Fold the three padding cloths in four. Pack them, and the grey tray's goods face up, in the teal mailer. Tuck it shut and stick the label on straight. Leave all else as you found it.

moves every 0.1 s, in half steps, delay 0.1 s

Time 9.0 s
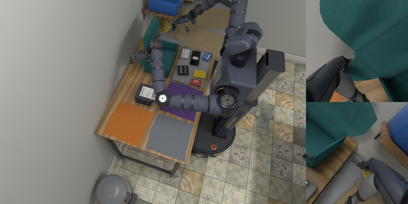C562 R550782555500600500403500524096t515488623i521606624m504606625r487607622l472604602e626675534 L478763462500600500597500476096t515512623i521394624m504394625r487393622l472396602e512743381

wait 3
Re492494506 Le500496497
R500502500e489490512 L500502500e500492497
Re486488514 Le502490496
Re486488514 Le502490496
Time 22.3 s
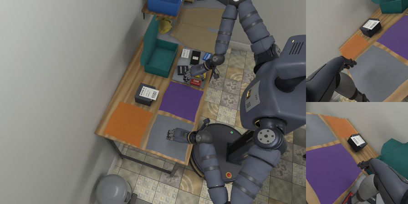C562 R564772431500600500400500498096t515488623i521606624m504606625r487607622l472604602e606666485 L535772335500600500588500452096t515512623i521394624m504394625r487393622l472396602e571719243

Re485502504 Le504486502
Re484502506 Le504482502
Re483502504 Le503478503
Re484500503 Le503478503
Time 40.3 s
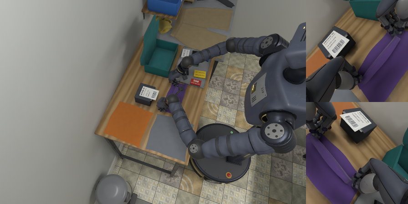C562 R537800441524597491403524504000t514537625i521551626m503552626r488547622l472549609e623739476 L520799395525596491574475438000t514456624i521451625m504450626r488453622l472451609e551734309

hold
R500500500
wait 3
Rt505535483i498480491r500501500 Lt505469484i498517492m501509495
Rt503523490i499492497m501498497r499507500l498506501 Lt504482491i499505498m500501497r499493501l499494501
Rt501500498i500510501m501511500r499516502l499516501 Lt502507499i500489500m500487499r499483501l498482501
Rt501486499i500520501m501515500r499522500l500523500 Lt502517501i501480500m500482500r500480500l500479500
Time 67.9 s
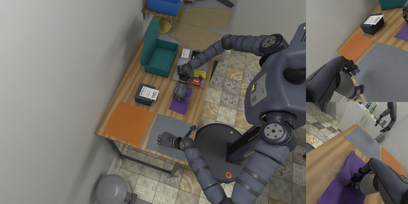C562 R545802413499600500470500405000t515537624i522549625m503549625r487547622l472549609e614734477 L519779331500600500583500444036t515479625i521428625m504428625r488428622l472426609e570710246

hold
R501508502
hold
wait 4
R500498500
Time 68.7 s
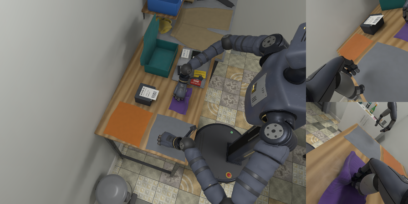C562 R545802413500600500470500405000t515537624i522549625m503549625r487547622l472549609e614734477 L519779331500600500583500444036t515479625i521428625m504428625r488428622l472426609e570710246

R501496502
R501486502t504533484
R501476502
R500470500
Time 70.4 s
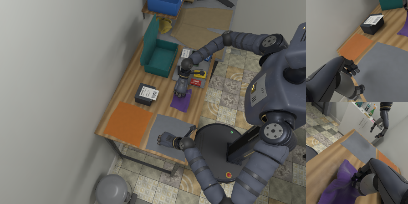C562 R545788413501600500471500404000t515538624i522549625m503549625r487547622l472549609e614729481 L519780331500600500583500444036t515479625i521428625m504428625r488428622l472426609e570710246

R500462500
R500462500
R500460500
R501460502500502500500
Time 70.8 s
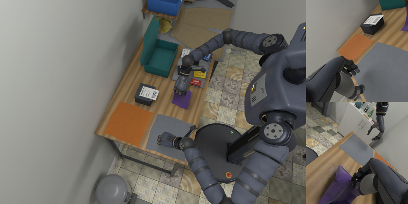C562 R545778413501600500471500404000t515538624i522549625m503549625r487547622l472549609e613726482 L519780331500600500583500444036t515479625i521428625m504428625r488428622l472426609e570710246

R502460499
R500464500
R500470500
R500478500
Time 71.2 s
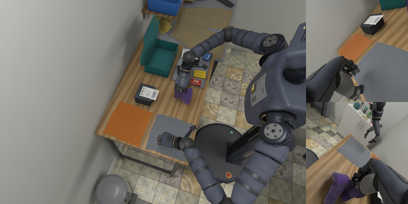C562 R545771413500600500470500405000t515538624i522549625m503549625r487547622l472549609e613723484 L519780331500600500583500444036t515479625i521428625m504428625r488428622l472426609e570710246

R500488500
hold
hold
hold
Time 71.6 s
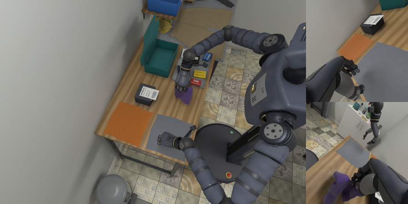C562 R545769413500600500470500405000t515538624i522549625m503549625r487547622l472549609e612723484 L519780331500600500583500444036t515479625i521428625m504428625r488428622l472426609e570710246

hold
hold
hold
hold
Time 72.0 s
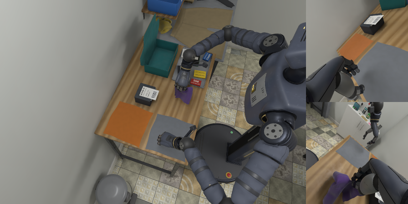C562 R545769413500600500470500405000t515538624i522549625m503549625r487547622l472549609e612723484 L519780331500600500583500444036t515479625i521428625m504428625r488428622l472426609e570710246

hold
hold
hold
hold
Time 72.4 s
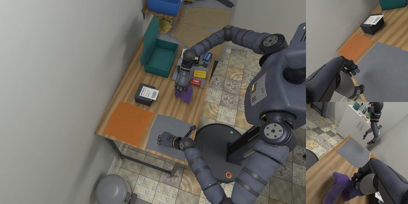C562 R545769413500600500470500405000t515538624i522549625m503549625r487547622l472549609e612723484 L519780331500600500583500444036t515479625i521428625m504428625r488428622l472426609e570710246

hold
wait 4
R503498510
R508496522
R510496533500500503500
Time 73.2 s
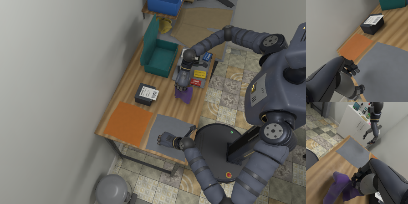C562 R545769415500600500470500405000t515538624i522550625m503549625r487547622l472549609e614722485 L519780331500600500583500444036t515479625i521428625m504428625r488428622l472426609e570710246

R512496539
R511496538
R510498531
R504502515502498499500
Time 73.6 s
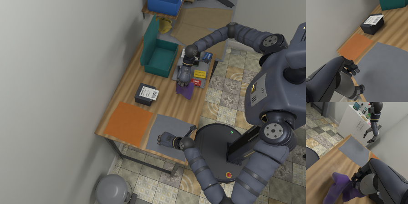C562 R548768422499600500470500405000t515538624i522550625m503549625r487547622l472549609e619719489 L519780331500600500583500444036t515479625i521428625m504428625r488428622l472426609e570710246

R500508497503498497500
R494520481506500498500
R490530469
R490532464506500498500e470514481
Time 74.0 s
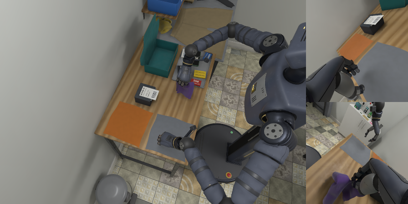C562 R547771421500600502470503405000t515538624i522550625m503549625r487547622l472549609e616722486 L519780331500600500583500444036t515479625i521428625m504428625r488428622l472426609e570710246

R490532464507500499500
R489528465507500499500
R490528467509500498500
R490526467509500498500
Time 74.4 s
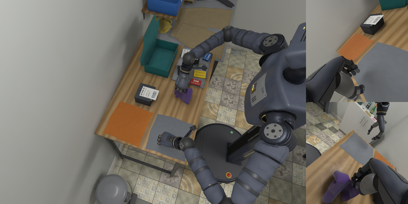C562 R545779413502600508470509405000t515538624i522550625m503549625r487547622l472549609e610725481 L519780331500600500583500444036t515479625i521428625m504428625r488428622l472426609e570710246

R491526468507500499500
R491526468507500499500
R491528468509500498500
R490528469509500498500
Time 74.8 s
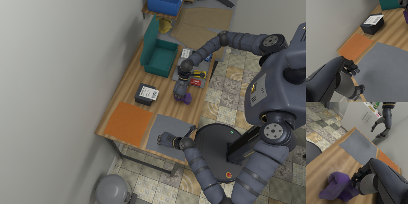C562 R543784407504599513471514405000t515538624i522550625m503549625r487547622l472549609e604728475 L519780331500600500583500444036t515479625i521428625m504428625r488428622l472426609e570710246

R491530471509500498500
R491530471509500498500
R493530470507500496500
R491530471506500498500
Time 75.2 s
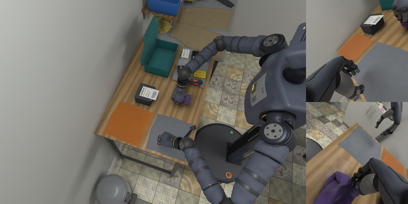C562 R541790401506598520471521407000t515538624i522550625m503549625r487547622l472549609e598732468 L519780331500600500583500444036t515479625i521428625m504428625r488428622l472426609e570710246

R492530472507500499500
R494528474507500499500
R495524478504500499500
R496518485504500499500
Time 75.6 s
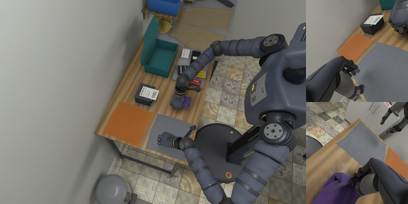C562 R539796395507597524471525408000t515538624i522550625m503549625r487547622l472549609e594734461 L519780331500600500583500444036t515479625i521428625m504428625r488428622l472426609e570710246

R497512490
R498506494
hold
hold
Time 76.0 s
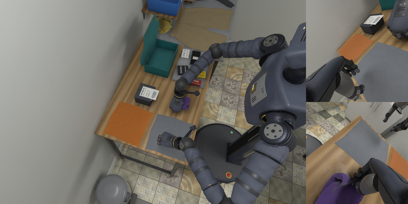C562 R538799393508596526471527408000t515538624i522550625m503549626r487547622l472549609e593735459 L519780331500600500583500444036t515479625i521428625m504428625r488428622l472426609e570710246

hold
Rt504528487i497485493m502493496r500502500l500502500
Rt502511495i498499498m501505499r500507500l498510501
Rt501491500i499514501m500520502r500518501l499522501
Rt500483501i500520500m500521500r500520501l500523500
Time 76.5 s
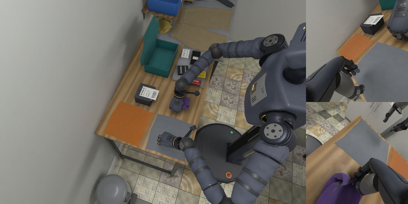C562 R538799393508596526471527408009t515536623i521558626m504562626r487560623l470564611e594735460 L519780331500600500583500444036t515479625i521428625m504428625r488428622l472426609e570710246

Rt501479501i499520499m500516499r501513500l502514499
Rt500489501i500511500r500508499l502506499
Rt500497500m500502500r500505499
hold
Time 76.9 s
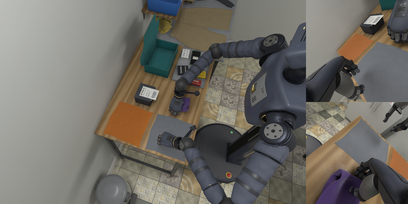C562 R538799393508596526471527408037t515521624i521573626m504573625r487571622l473574609e594735460 L519780331500600500583500444036t515479625i521428625m504428625r488428622l472426609e570710246

Ri500499500
hold
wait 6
R500488497
R499476496
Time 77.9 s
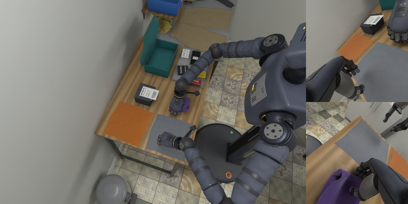C562 R539798393508596526471527408036t515521624i521572626m504572626r487572622l473574609e593735460 L519780331500600500583500444036t515479625i521428625m504428625r488428622l472426609e570710246

R498464494498502501500
R498458494496504501500
R499456493494508502500
R498462494493512504500
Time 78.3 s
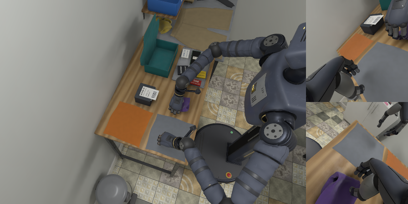C562 R538788391507597522467524409036t515521624i521572626m504572626r487572622l473574609e593733461 L519780331500600500583500444036t515479625i521428625m504428625r488428622l472426609e570710246

R498466494491516502500
R498468494490518503500
R498468494491518505500
R499472496491516505500
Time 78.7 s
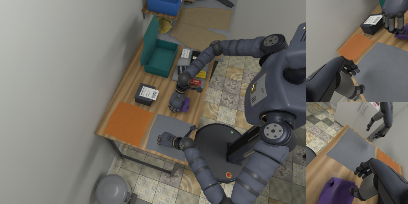C562 R537782390507599516456517412036t515521624i521572626m504572626r487572622l473574609e595732464 L519780331500600500583500444036t515479625i521428625m504428625r488428622l472426609e570710246

R499474496490516503500
R499480496491516502500
R500486497493514504500
R500492497495510504500
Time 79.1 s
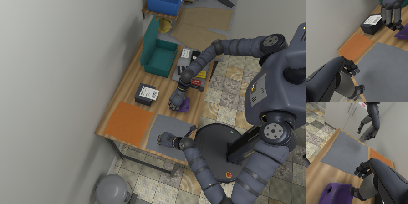C562 R537778389505599508446510416036t515521624i521572626m504572626r487572622l473574609e597733466 L519780331500600500583500444036t515479625i521428625m504428625r488428622l472426609e570710246

hold
R500498500
hold
hold
R499500498500504500500t500499500i500501500m500501500r500501500l500502500 Lt500501500m500499500r500499500l500499500
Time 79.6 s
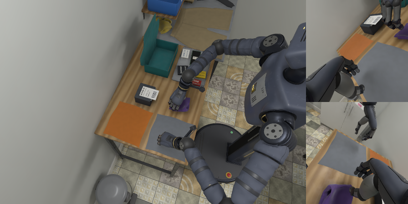C562 R537777389505600508444509418036t515521624i521572626m504572626r487572622l473574609e598733466 L519780331500600500583500444036t515479625i521428625m504428625r488428622l472426609e570710246

R498500494498508501500 L500500500500498500500
R498500491498514501500l500501500
R497500490498518501500
R495500488498522501500 L499500498500498500500
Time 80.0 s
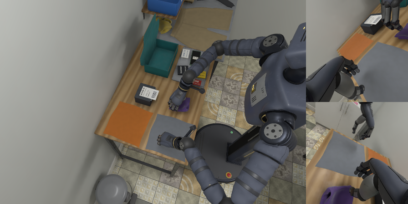C562 R536778387505600506435508424038t515521624i521573626m504573626r487573622l473576609e598735465 L519780331500600500583500444037t515479624i521428625m504427625r488427622l472425609e570710246

R494502487498526501500 L499502498
R496504485500528503500e501512486 L500504497500498500500
R496504485500528503500 L499504496500498500500
R496504485500526503500 L499504496500496500500
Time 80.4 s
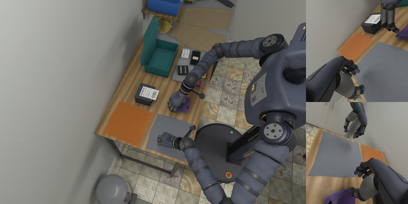C562 R535778384504600504421506439038t515521624i521573626m504573626r487573622l473576609e599738461 L519780330500600500584500446037t515479624i521428625m504427625r488427622l472425609e570710246

R496506485498526504500 L499504496
R496506485497528503500 L499506496500498500500
R497508487498528501500 L499506496
R497510487500526503500 L499508496500498500500
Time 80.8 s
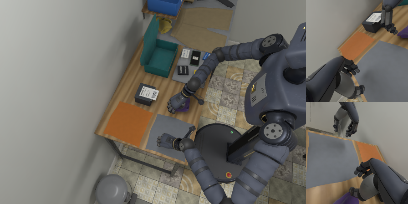C562 R534779381503600502411504454038t515521624i521573626m504573626r487573622l473576609e600742456 L518781330500600500585500447037t515479624i521428625m504427625r488427622l472425609e571711246

R497512487500526503500 L498510494500496500500
R496510485500528503500 L498510494
R497512487498528501500 L499510496500498500500
R498512486498526501500 L499512496
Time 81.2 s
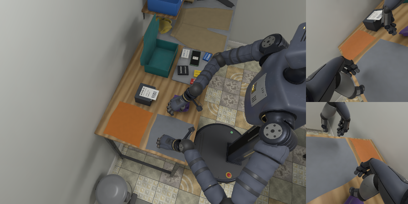C562 R533782378502600501404502473038t515521624i521573626m504573626r487573622l473576609e601747450 L518784328500600500586500449037t515479624i521428625m504427625r488427622l472425609e571711246

R498514486500526503500 L499512496500498500500
R497516487500526503500 L499514493
R498520486500526503500 L499516493500498500500
R497528484500524503500 L499526493
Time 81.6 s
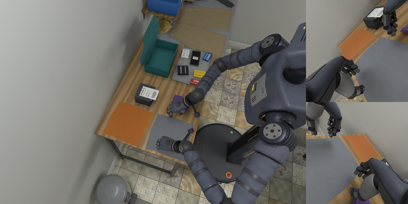C562 R532785375500600500400500493038t515521624i521573626m504573626r487573622l473576609e602751443 L518787327500600500587500450037t515479624i521428625m504427625r488427622l472425609e572712246

R498542486498520501500 L499538493500498500500
R497554490500518500500e509514474 L499550493
R498558491500516500500e508512475 L498554494
R498548491500510500500 L498544494
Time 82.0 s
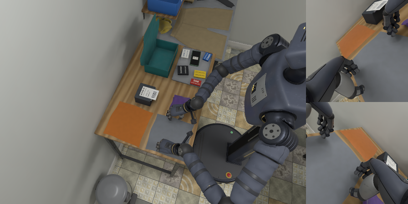C562 R532797372500600500400500508038t515521624i521573626m504573626r487573622l473576609e604754436 L517798325501600500587500451037t515479624i521428625m504427625r488427622l472425609e572717247

R499534493500506500500 L499530496
R500518497 L500516497
hold
hold
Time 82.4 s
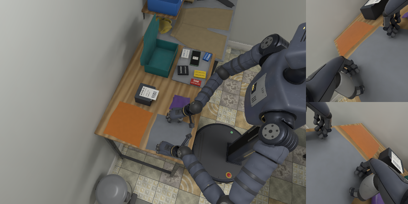C562 R532801371500600500400500509038t515521624i521573626m504573626r487573622l473576609e605755434 L517801325500600500587500451037t515479624i521428625m504427625r488427622l472425609e573718248

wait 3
L500498500
L498498501
L498498501
hold
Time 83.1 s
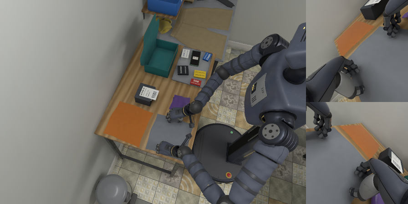C562 R532801371500600500400500509038t515521624i521573626m504573626r487573622l473576609e605755434 L517801325500600500587500451037t515479624i521428625m504427625r488427622l472425609e572718248

hold
R500500500
R500504500 L500504500
R500506500 L500508500
R500506500 L501508502
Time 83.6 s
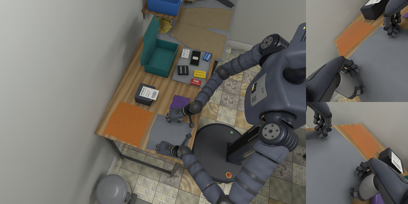C562 R532801371500600500400500509038t515521624i521573626m504573625r487573622l473576609e605755434 L517802325500600500587500451037t515479624i521428625m504427625r488427622l472425609e572719248

R500506500 L501506502
R502508499 L502506499
L500508500
Ri500500499 L500508500
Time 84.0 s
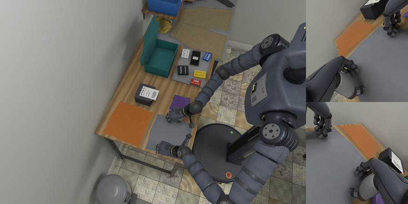C562 R532802371500600500400500509037t515521624i521573625m504573625r487573622l473576609e606755434 L517802325500600500587500451037t515480624i521428625m504427625r488427622l472425609e573719249

R500508500
hold
Li500499501
Rt500505500i500497501m500495500r500495500l500496500 Lt501495500i500504500m500504500r500506500l500505500
hold
Ri500496500m500495500r500495500l500496500 Lt500495500i500505500m500505500r500506500l500505500
